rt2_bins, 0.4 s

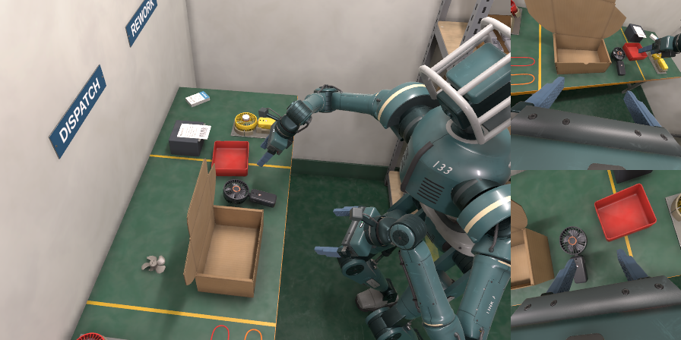R 469 -321 154, 47 -19 -86, -41 -91 -2, 75. L 418 91 256, 52 -61 -60, -69 -71 12, 110. Base. Camera 762 640 1120, -19 -67 -72, -96 27 0

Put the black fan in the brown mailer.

0 147 174 96 132 148 120 81 128 128 128 128 128 128 0 128 128 128
